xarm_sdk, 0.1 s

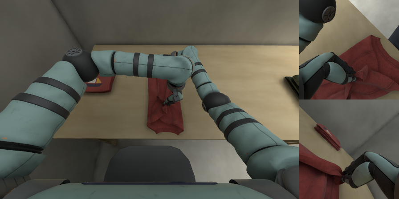R 658 -37 44, 14 47 -87, 24 84 49, 0, tips 13 27 104, 18 37 104, 4 36 104. L 375 -82 75, -12 52 -84, -18 82 54, 0, tips 11 -31 105, 18 -39 105, 4 -40 105. Base. Head 0 50. Camera 163 -1 496, 49 0 -87, 0 -100 0
right.set_servo_cartesian([658.1, -36.8, 44.4, 150.5, 0.1, 163.6])
right.set_gripper_position(0)
right.move_thumb(12.8, 27.2, 103.6)
right.move_index(17.8, 37.2, 103.7)
right.move_middle(3.8, 35.6, 104.0)
left.set_servo_cartesian([374.6, -82.0, 74.9, 147.4, -0.4, -167.6])
left.set_gripper_position(0)
left.move_thumb(11.1, -30.8, 105.2)
left.move_index(18.4, -39.3, 104.6)
left.move_middle(4.0, -40.5, 105.1)
base.move(0.0, 0.0, 0.0)
head.move(0.0, 50.1)

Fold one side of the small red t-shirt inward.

right.set_servo_cartesian([658.3, -39.5, 40.0, 149.1, 0.3, 164.1])
right.move_thumb(17.6, 60.3, 86.5)
right.move_index(13.7, 16.6, 90.4)
right.move_middle(4.7, 26.4, 97.9)
left.set_servo_cartesian([374.0, -89.0, 64.4, 145.9, -0.3, -165.3])
left.move_thumb(17.6, -69.3, 83.2)
left.move_index(13.7, -16.5, 90.6)
left.move_middle(4.3, -28.4, 97.9)
base.move(0.1, 0.0, 0.0)
